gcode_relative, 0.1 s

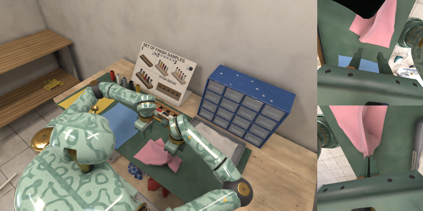R 421 -118 112, -1 0 -100, 100 -1 -1, 2. L 419 43 129, 0 0 -100, -100 1 0, 40. Base. Camera 8 -300 884, 57 39 -72, 61 -79 5

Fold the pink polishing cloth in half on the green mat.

T1 G91 G1 X1.4 Y-5.9 Z-8.9 A0.0 B0.0 C0.0 S3.5
T2 G91 G1 X1.7 Y-5.7 Z-6.0
